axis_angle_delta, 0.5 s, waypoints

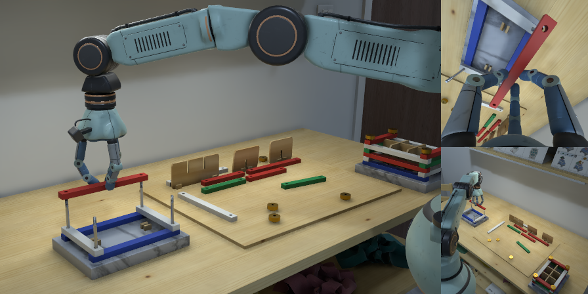R 557 424 125, -3 2 -100, 100 -2 -3, 21, tips 0 -20 147, 15 9 146, -15 10 146. Base. Camera -398 964 514, 72 -64 -28, -66 -75 1

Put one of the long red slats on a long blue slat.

position: 0.0 0.0 -1.3; gripper: 0.6; thumb: 0.0 0.7 -0.3; index: -0.2 -0.5 -0.2; middle: 0.1 -0.4 -0.1
